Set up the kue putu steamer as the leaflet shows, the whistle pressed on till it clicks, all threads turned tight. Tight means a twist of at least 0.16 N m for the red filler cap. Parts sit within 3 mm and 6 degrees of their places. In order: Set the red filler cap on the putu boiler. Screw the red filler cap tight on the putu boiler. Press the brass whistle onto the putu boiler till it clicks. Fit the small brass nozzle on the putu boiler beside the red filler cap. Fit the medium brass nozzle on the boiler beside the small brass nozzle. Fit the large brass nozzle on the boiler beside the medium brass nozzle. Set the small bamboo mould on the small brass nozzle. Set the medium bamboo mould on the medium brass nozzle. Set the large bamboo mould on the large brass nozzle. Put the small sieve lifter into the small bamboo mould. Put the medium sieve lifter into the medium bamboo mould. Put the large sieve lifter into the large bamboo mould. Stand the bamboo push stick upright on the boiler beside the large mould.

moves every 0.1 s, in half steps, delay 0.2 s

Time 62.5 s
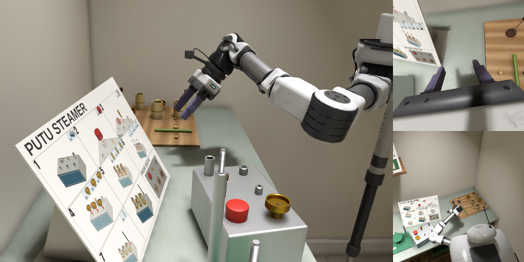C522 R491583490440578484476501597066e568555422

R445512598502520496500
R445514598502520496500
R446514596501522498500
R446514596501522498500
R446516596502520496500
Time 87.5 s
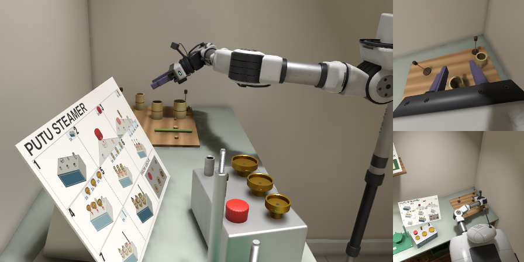C522 R462588579415553498498501600051e539549497

R469528540
R479520519500502500500
hold
hold
hold
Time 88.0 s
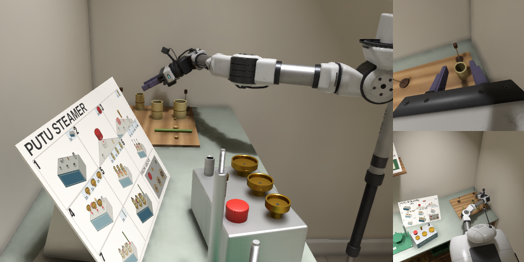C522 R454594592415552500500500600051e541553510

R491518500
R480536499
R476546499
R475546501
R480538499501500503500
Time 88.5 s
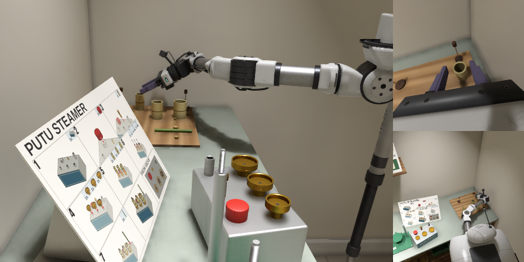C522 R451599592415552500500500600051e542557512

R487526500
R494514499
hold
hold
R500498500500500500478
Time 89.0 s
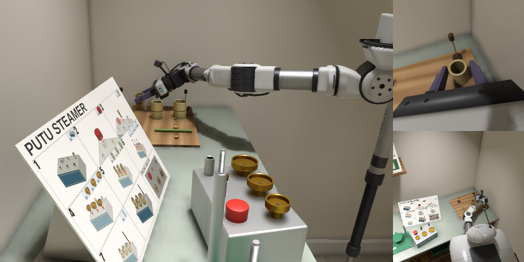C522 R448607592414551500500500600051e543560515

hold
hold
hold
hold
hold
hold
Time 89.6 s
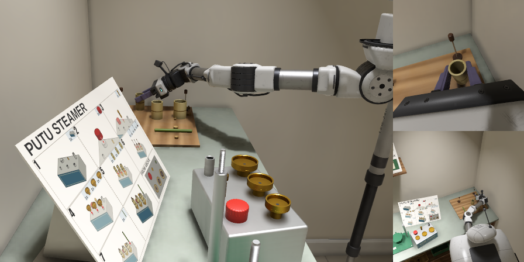C522 R448607592414551500500500600035e543560515

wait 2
Re501516498
Re503530495
Re504536496
Re505534498
R498486499
R501466498
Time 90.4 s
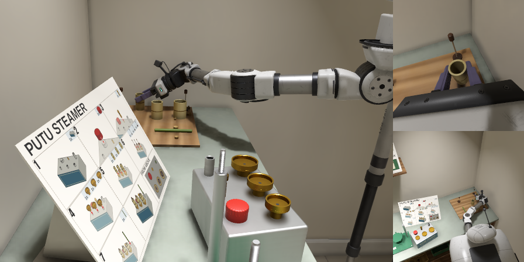C522 R448607592414551500500500600035e543567514

R507444481
R516432459
R524436434498498499500
R532444418498494499500
R536456409501492498500
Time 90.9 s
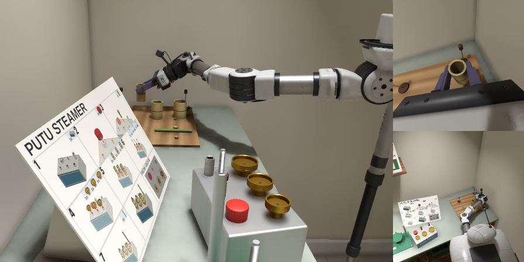C522 R451593584414551500500500600035e540562502

R539464403501490498500
R541468400498486499500e500486415
R541470400498484499500e504486419
R541474400498484499500e509486419
R542476398498484499500e513490419
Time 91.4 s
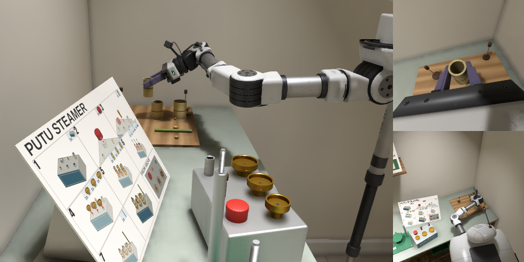C522 R462582558415551491490500599035e539559478

R542478398500484500500
R542480398500484500500
R542482398499484497500
R543482396499484497500
R545484397500484500500
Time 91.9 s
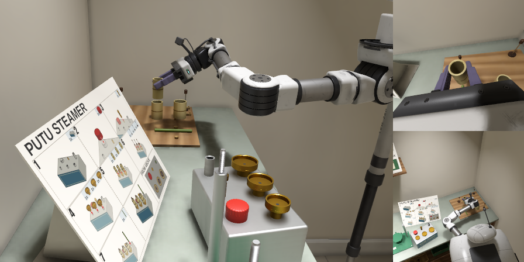C522 R473575531417551480476500597035e544558456

R545484397500484500500
R545486397498484499500
R543486396498484499500
R543488396501484498500
R545488397501484498500
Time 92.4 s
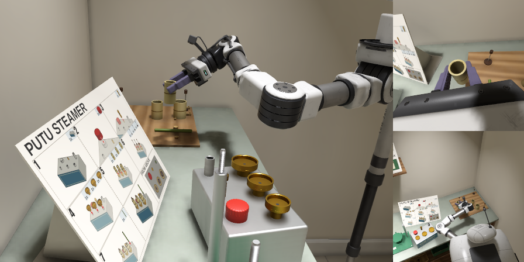C522 R485570503420551468463500593035e555558436

R545488397498486499500
R545490397498486499500
R545490397500484500500
R545490397500484500500
R545492397501484498500
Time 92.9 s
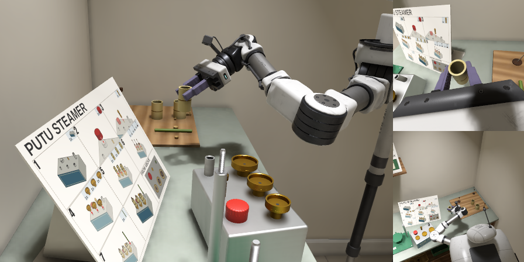C522 R497567475425551458451500587035e572559418

R545492397501484498500
R545492397500484500500
R545492400498486499500
R545494400498486499500
R545494397500486500500
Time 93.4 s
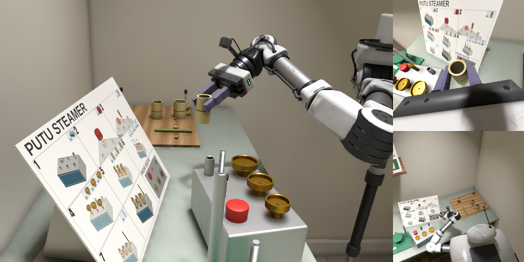C522 R510565448432552448439500579035e595561405

R545496397500484500500
R545496400500484500500
R545496400500486500500e590508489
R545498397500486500500e593508493
R545502397500488500500
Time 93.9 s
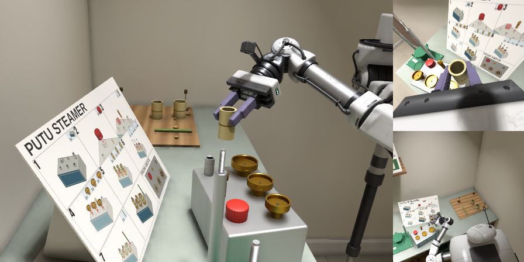C522 R522564420440552439429500570035e621565399

R545504400500490500500
R544508403500492500500
R541512409500494500500
R533516429e555534516
R521518453e530548517
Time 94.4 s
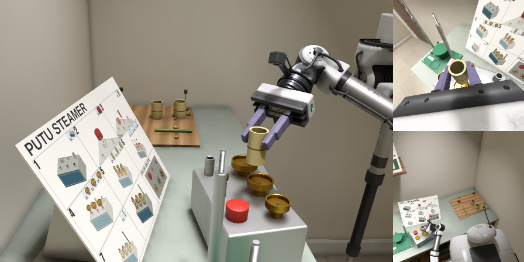C522 R534565393445552434423500564035e643570401

R510514476e510540512
R504506491
hold
hold
hold
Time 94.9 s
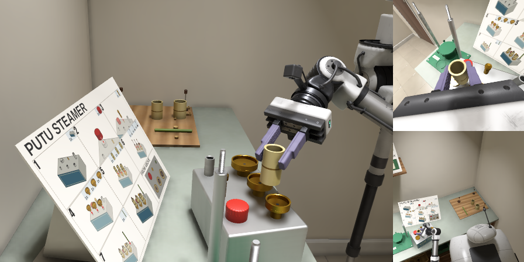C522 R538568387445552434423500564035e647577403

Re491520504
Re477544511
Re471556514
R498500499e467556517
R498498499497498501500e464552518
R504500493e480544517
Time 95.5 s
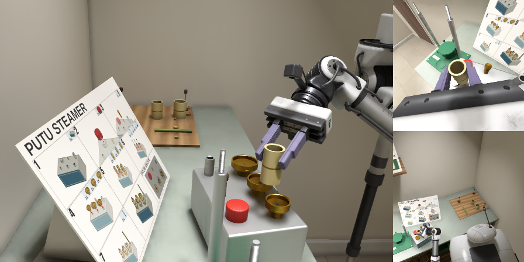C522 R537568387445552434423500564035e642588406

R513506478499500502500e507530517
R518512469
R516520472499500502500
R509524482
R502524492e503528517
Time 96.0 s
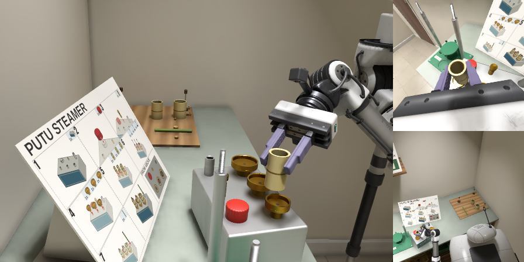C522 R540570382445551434423500564035e643596411

R501522498e496530518
R500520500
R500516500
hold
hold
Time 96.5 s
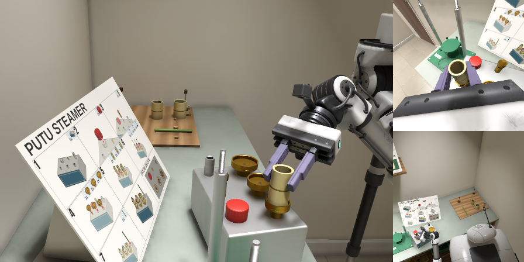C522 R541576380445550433423500563035e644602415

hold
R500502500500500500511
hold
hold
hold
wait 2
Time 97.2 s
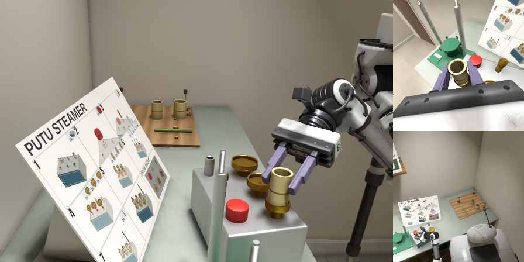C522 R541577380445550433423500563046e644603415

R504492504
R511478514
R511460528500500500512
R500442540e485446463
R488440556501502498500e491408446
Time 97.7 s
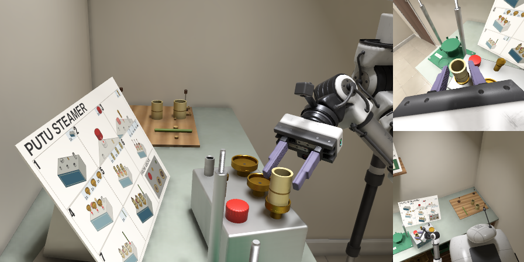C522 R542572384445550433423500563046e643600413

R476452580501506498500e489386445
R468468596504510497500e483380454
R462480604504512496500e473380460
R459488605504514496500e463380471
R459496605504518496500e450404484
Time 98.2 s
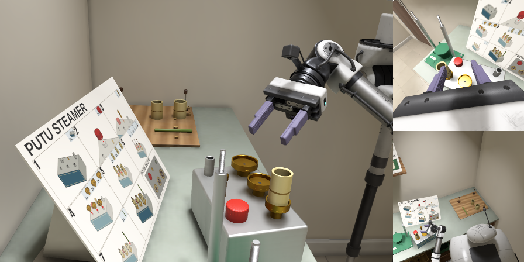C522 R536560405442552438427500568058e638571400

R461500606505520494500e435438492
R460504607505520494500e428436496
R458506607504518496500e423440502
R459506605504518496500e412460510
R459508605505520494500e419448515
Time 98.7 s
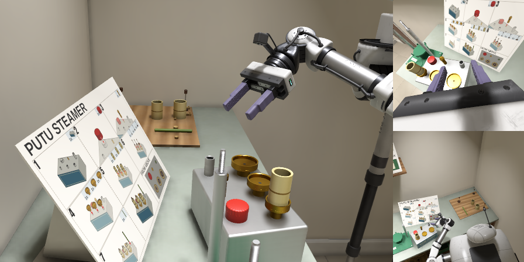C522 R524560434435557450439500579058e620550398

R459512605505520494500e417448523
R461512606504518496500e410466529
R461514606503518495500e405482533
R459516605504520493500
R459516605504520493500
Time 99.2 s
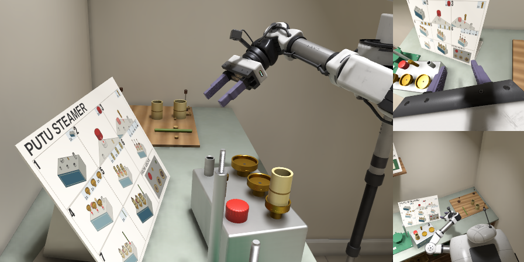C522 R513563463431562464454500589058e596540405

R462516604503518495500
R462516604503518495500
R462520604503520495500
R462520604503520495500
R462522604503520495500
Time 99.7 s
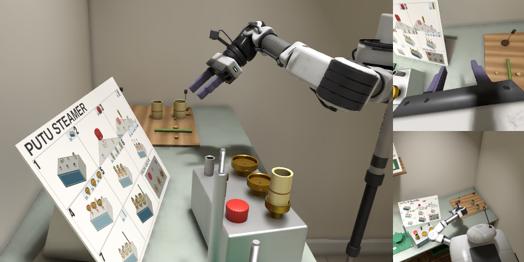C522 R502568491429567478470500595058e572539419

R462522604503520495500
R461524601503518495500
R461524601501518494500
R463524602501520494500
R463524602503520495500
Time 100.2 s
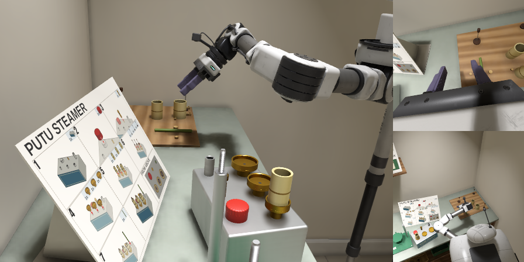C522 R491575519431572491487501599058e555541438

R461528601501518494500
R462530599501518494500
R464532600500518496500
R463534598502516496500
R464538594502514496500
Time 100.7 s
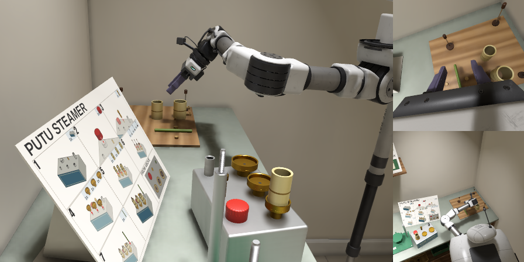C522 R481583547435576502504501600058e544544459

R466544586501510498500
R472542571500506500500
R481536547
R490526524
R495512506
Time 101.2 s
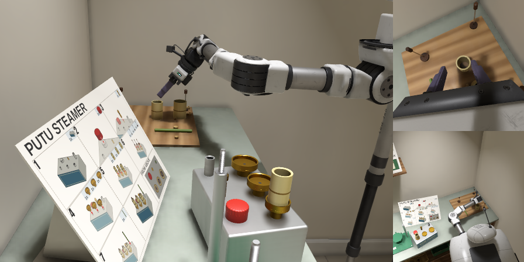C522 R473594568438578507512501599058e539550478

hold
hold
hold
R493518501
R486534502
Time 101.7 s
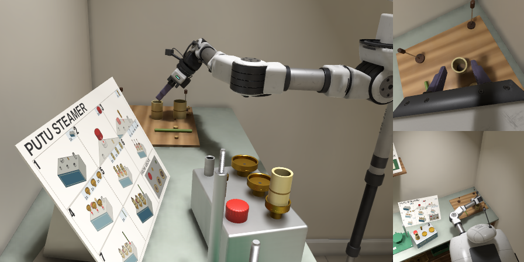C522 R473596568437578507512500599058e539551479

R483544503
R481544502
R486536502
R491526500
R496512500
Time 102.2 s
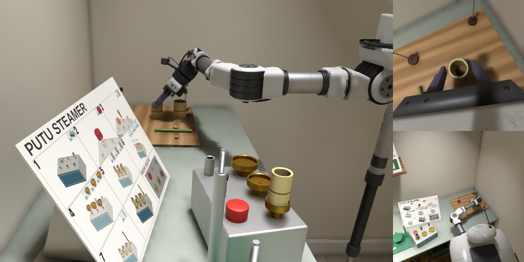C522 R469606569437578507512500599058e539556481

hold
hold
R500500500501500498479
hold
hold
hold
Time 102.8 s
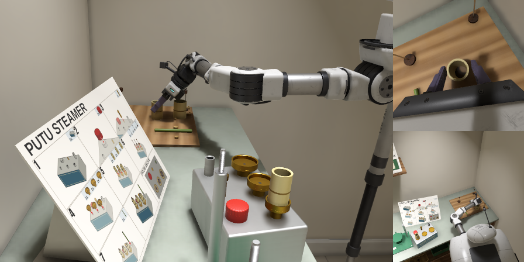C522 R468608569438578508512500599058e539557481

hold
hold
hold
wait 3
R501478498500500500504
R504456493
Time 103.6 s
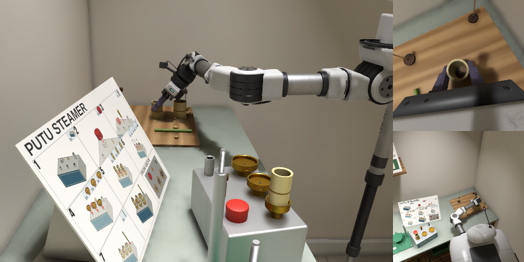C522 R468608569438578508512500599042e539557481

R512442466500498500500
R524442438500496500500
R533446416500494500500
R538456405498490499500
R538462401498486499500
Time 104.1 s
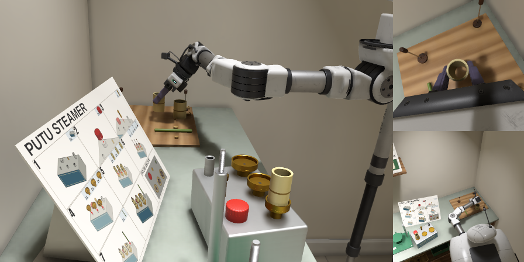C522 R472595560437578507510500599042e540550469

R539466399498484499500
R540470397501482498500
R541472395501482498500
R539474394498482499500
R539476394498480499500
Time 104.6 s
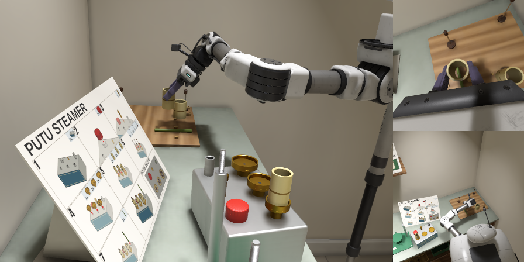C522 R483585533437578499497499600042e549546446

R541478395498480499500
R541478395500480500500
R542480393501482498500
R542480393499482497500
R542480393498480499500
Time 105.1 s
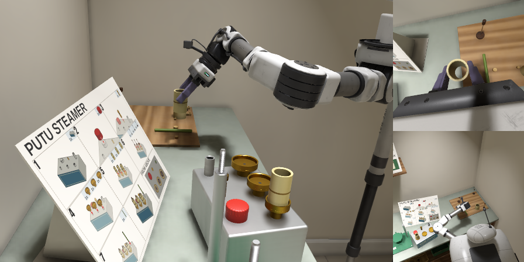C522 R494578504438577488480499598042e564543426

R540480393498480499500
R542482393500482500500
R542484393500482500500
R541484395500480500500
R541486395499480497500
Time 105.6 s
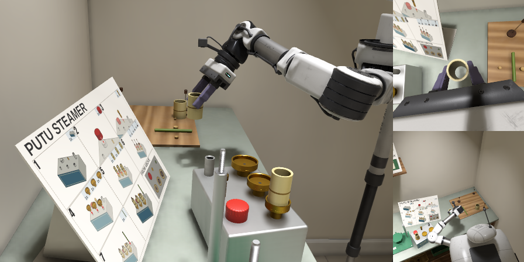C522 R505573476441577477463500593042e585543410

R542486393498482499500
R544486394500482500500
R542488393500482500500
R541490395500482500500
R541490395500482500500
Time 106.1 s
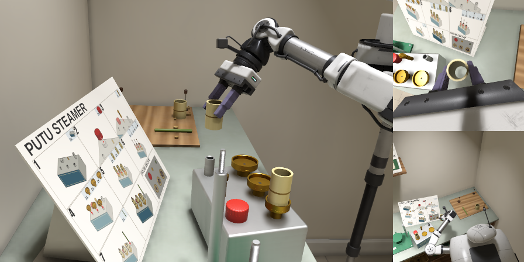C522 R517569447446578467448500585042e609545400

R542492393500482500500
R542494393498482499500
R543496396498484499500
R541502400500488500500
R537508407500492500500
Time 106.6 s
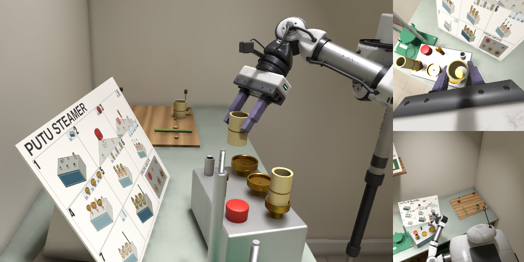C522 R528567418452578459435500576042e632549398

R527516433
R515520461
R506512483
R503504495
hold
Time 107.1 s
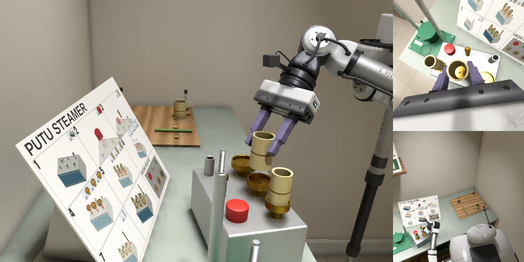C522 R536570400455578457431500572042e644554399

hold
R500512500
R499522497
R499524497
R500522500
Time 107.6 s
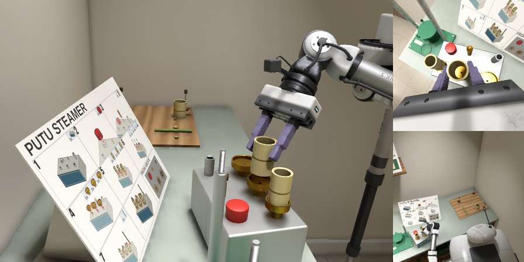C522 R536573399455578457431500572042e644555399

R502522501
R502520501
R500512500
hold
hold
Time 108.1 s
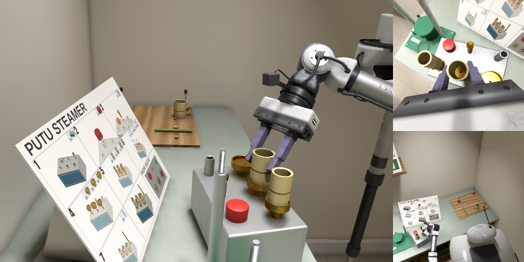C522 R536577400454578456431500572042e645558400

R500502500500500500511
hold
hold
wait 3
R504490502
R511472510
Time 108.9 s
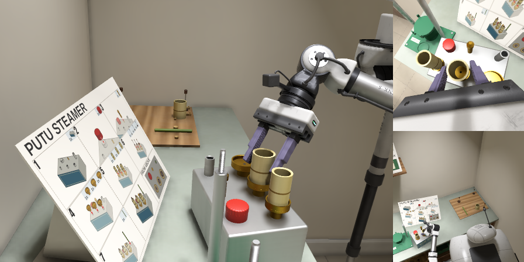C522 R536578400454578456431500572053e645558400

R511454523500500500512
R503438539
R489438562500504500500
R480450586499508502500
R474466601499514502500
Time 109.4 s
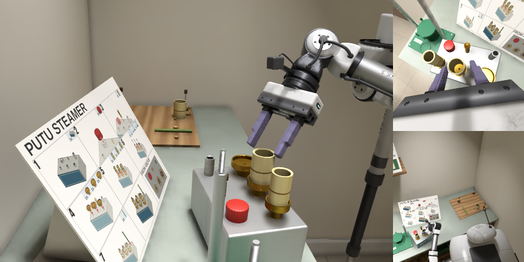C522 R537566406454577456431500573053e641550399

R473480607496518503500
R471488608496522504500
R470496610497524505500
R472500611498524504500
R471504613498524504500
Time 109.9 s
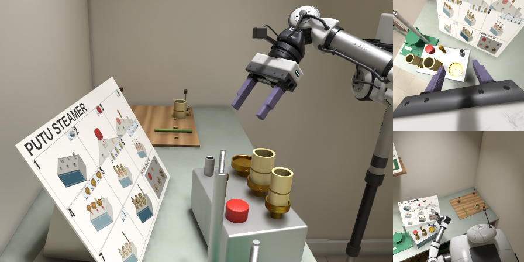C522 R530559434445575462444500583065e624543398

R469508612497524505500
R470510610499524506500
R470512610499524506500
R472512611499524506500
R472514611499524506500
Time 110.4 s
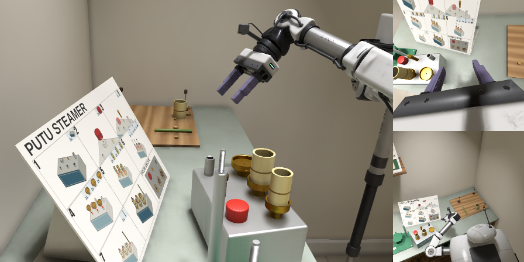C522 R522561464435571474463500593065e601538403

R472518611499524506500
R470520610499526506500
R472520609499526506500
R472520609499524506500
R472522609499524506500
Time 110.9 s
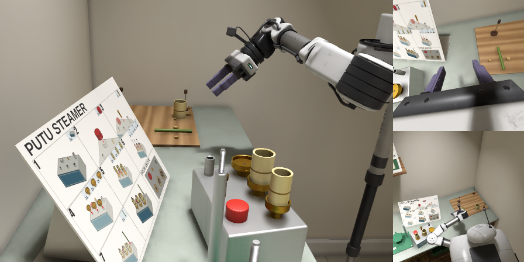C522 R514566494427567489485500599065e577536416

R472524609501524507500
R472526609502524505500
R473528607502524505500e444508564
R473530607501526507500
R473530607501526507500
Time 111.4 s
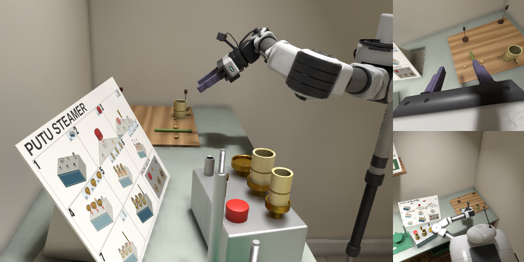C522 R506572524423563506507500600065e559537433

R474532606502524505500
R475536604504522506500
R475540604504522506500
R475544599503518504500e467530571
R479548592501512503500e471526573
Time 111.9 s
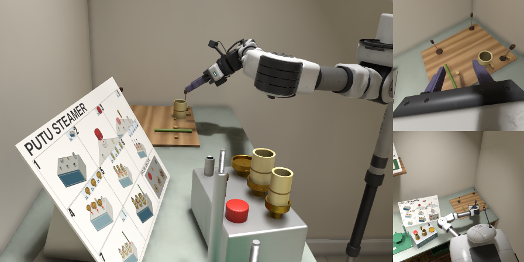C522 R499581554422558524529500596065e546545451

R485548571501508503500
R492542543
R495528520
hold
hold
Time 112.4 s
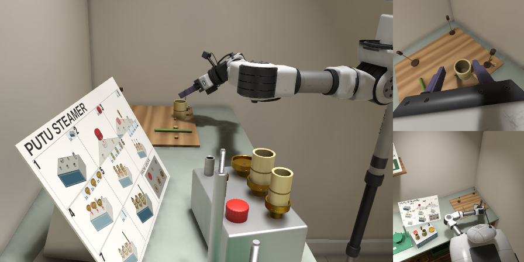C522 R495593573423557530537500593065e541551465

hold
hold
R491516504
R482534509
R477544511
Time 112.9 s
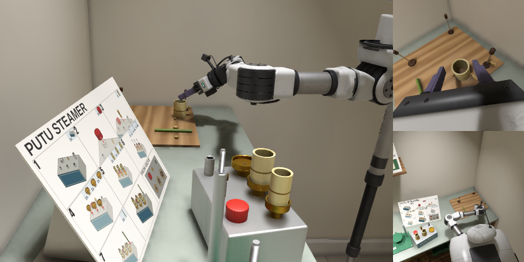C522 R494595573423557531537500593065e541552466

R478544509
R483536507
R489526504
R495512502
hold
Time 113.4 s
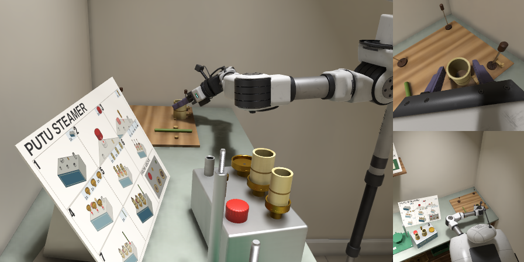C522 R489606576423557531537500593065e541559468

hold
R500500500500502500479
Re500494500
hold
hold
hold
